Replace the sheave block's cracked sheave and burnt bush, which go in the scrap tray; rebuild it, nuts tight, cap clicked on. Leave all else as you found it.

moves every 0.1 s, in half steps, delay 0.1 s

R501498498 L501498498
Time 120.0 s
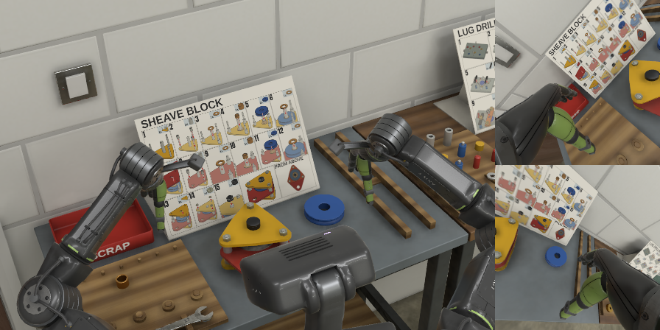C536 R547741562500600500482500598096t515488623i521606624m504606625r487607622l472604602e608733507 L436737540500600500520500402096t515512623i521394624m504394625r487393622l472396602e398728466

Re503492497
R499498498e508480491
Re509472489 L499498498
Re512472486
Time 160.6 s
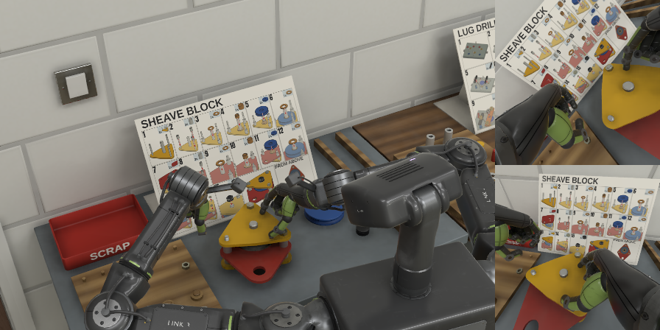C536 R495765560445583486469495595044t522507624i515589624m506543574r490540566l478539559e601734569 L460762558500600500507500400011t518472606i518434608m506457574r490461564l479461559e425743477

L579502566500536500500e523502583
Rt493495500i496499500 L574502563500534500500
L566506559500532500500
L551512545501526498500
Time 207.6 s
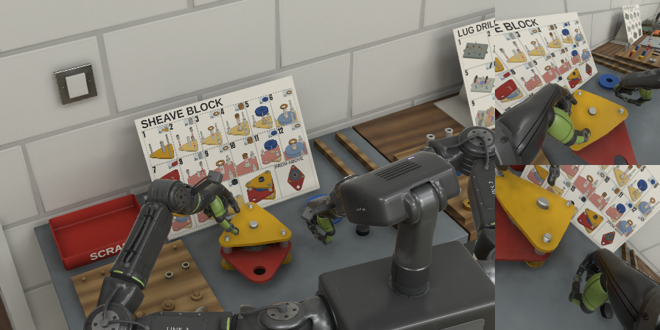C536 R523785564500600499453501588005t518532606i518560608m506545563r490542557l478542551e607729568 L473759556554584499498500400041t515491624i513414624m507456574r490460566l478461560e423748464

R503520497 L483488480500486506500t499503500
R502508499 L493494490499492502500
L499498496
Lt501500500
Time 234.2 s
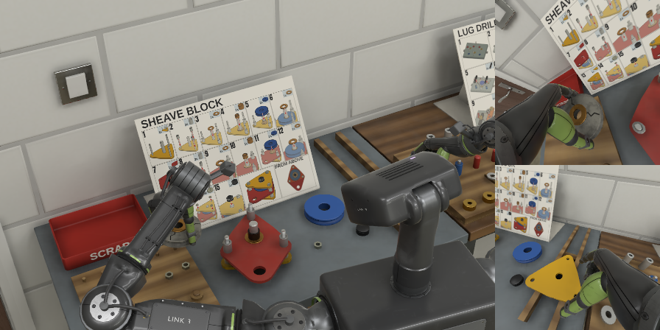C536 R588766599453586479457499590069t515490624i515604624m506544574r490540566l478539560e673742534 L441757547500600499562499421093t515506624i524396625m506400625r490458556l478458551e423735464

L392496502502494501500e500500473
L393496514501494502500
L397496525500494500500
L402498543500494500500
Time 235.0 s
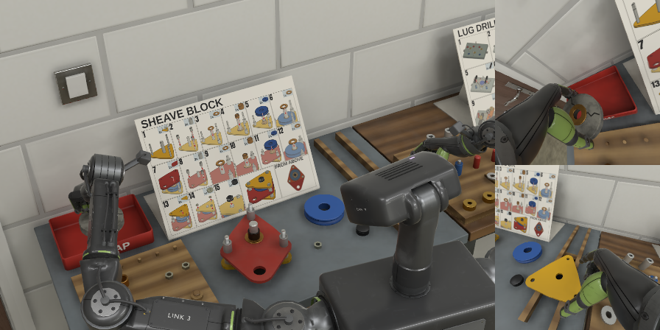C536 R588766599454586479457499590069t515490624i515604624m506544574r490540566l478539560e673742534 L397757558501600499567499426093t515506624i524396625m506400625r490458556l478458551e424735470

L461540579501494504500
L478572553501494502500e515516548
L494592527e502528514
L500588508
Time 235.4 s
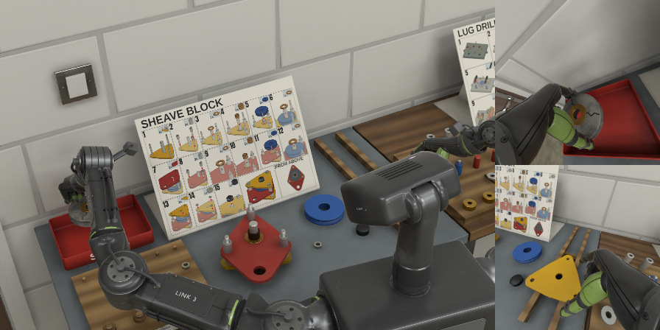C536 R588766599454586479457499590069t515490624i515604624m506544574r490540566l478539560e673742534 L388766574500600499570499429093t515506624i524396625m506400625r490458556l478458551e428736486

L504570501
L504546499502498499500
L502524501
hold
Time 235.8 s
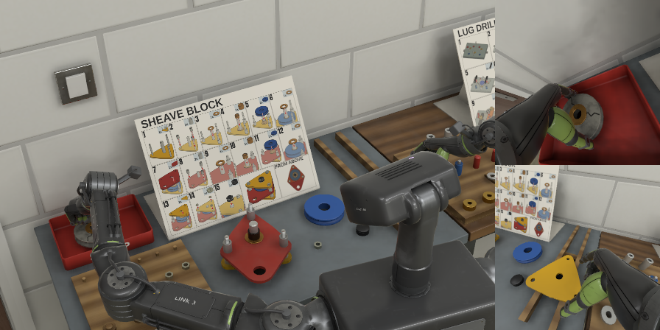C536 R588766599454586479457499590069t515490624i515604624m506544574r490540566l478539560e673742534 L388782575500600500571500430093t515506624i524396625m506400625r490458556l478458551e427742485

L504498499
hold
L501498498
hold
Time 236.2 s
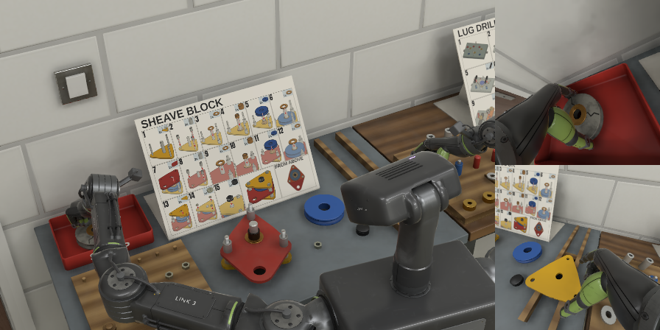C536 R588766599454586479457499590069t515490624i515604624m506544574r490540566l478539560e673742534 L388784575500600500571500430093t515506624i524396625m506400625r490458556l478458551e427742485

Lt499494502i501495499m500494500r500499500
Lt497503500i501494498m500491499
Lt497502500i501492497m500491499
Lt497509496i500498499m501491498
L500500500t498510496i499500500m500497500
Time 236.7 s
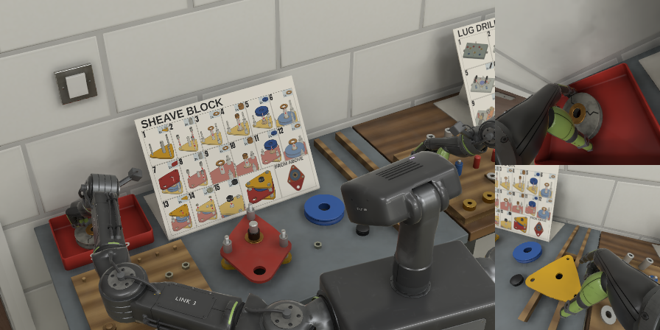C536 R588766599454586479457499590069t515490624i515604624m506544574r490540566l478539560e673742534 L388784575500600500571500430096t512509623i525389622m507389624r490457556l478458551e427742485

Lt500506498i498502501m499501501
L501498498t501501500i497500500m498503501
hold
Li499500500
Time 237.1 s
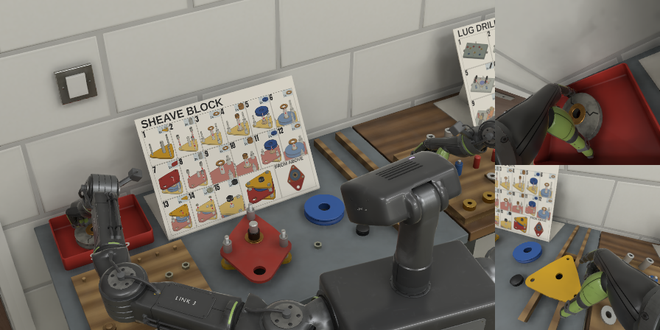C536 R588766599454586479457499590069t515490624i515604624m506544574r490540566l478539560e673742534 L388784575500600500571500430096t512515622i522391623m505390625r490457556l478458551e427742485

hold
Li501500500
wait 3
Li500501500
L504496499
hold
Li500496498
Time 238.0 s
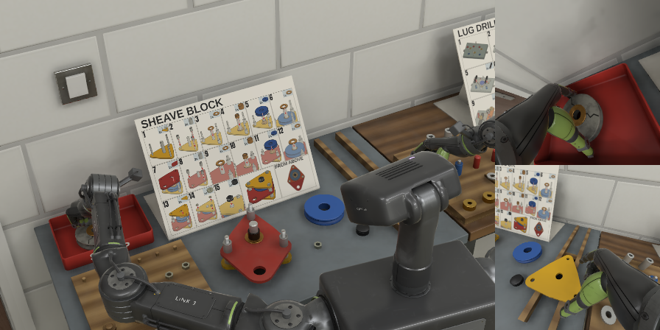C536 R588766599454586479457499590069t515490624i515604624m506544574r490540566l478539560e673742534 L388784575500600500571500430096t512515622i522395624m505390625r490457556l478458551e427742485

Li500496498
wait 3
L501486498i500494498
L501472498i501493497
L502456499
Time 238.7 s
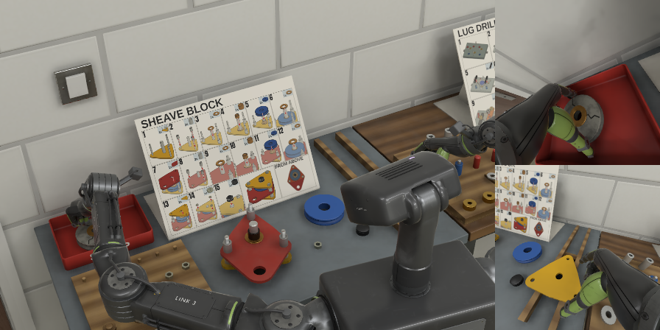C536 R588766599454586479457499590069t515490624i515604624m506544574r490540566l478539560e673742534 L388782575500600500571500430096t512515622i522393624m505390625r490457556l478458551e427742485

L502448499i500498499
L502454499t501499501i499499500m499500500
L499466498
L499482498
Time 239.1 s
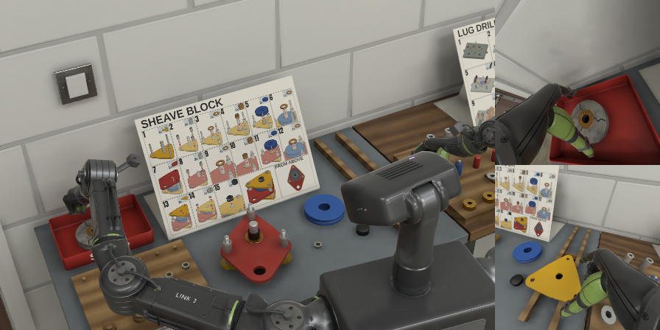C536 R588766599454586479457499590069t515490624i515604624m506544574r490540566l478539560e673742534 L388773575500600500571500430096t512514622i522392623m504390625r490457556l478458551e428739486

hold
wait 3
Li499500500m500501500
Li498501500m500518500
Lt501499501i496502501m500549487r500502502l501501501
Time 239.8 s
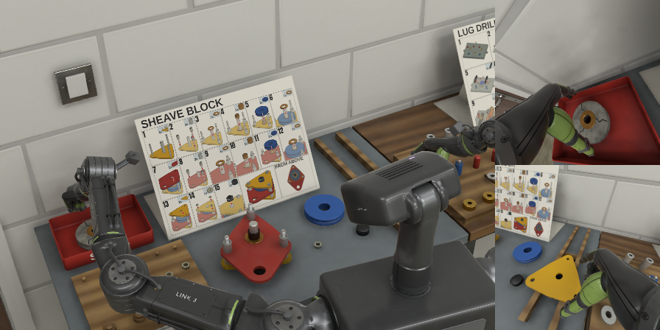C536 R588766599454586479457499590069t515490624i515604624m506544574r490540566l478539560e673742534 L388772575500600500571500430096t513513622i521391623m504391625r490457556l478458551e428738487

L501496498t502499501i495503501m502561462r500501503l501502503
Lm502544453r500502505l500501505
Lm502518467l500502506
Li499501500r500503504
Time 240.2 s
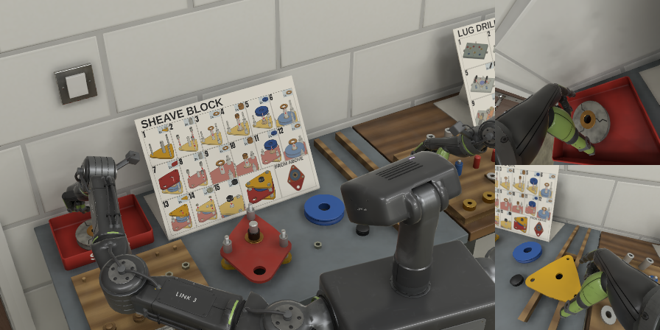C536 R588766599454586479457499590069t515490624i515604624m506544574r490540566l478539560e673742534 L388772575500600500571500430072t515512623i516394624m506456580r490459561l478460556e428738486

Lm500501494r500502504l501501504
Lm500500496l501500502
hold
L501500498500502500500t500487502i499514502r500499502
